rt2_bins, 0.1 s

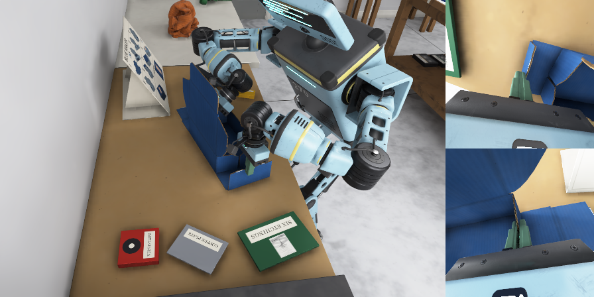R 512 -135 47, 77 -4 -64, -5 -100 0, 3. L 521 210 80, 1 -1 -100, -6 -100 1, 0. Base. Camera 992 830 841, -39 -65 -66, -87 49 3

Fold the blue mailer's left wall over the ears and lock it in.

0 128 128 128 128 128 128 247 128 119 123 122 127 129 254 128 128 128
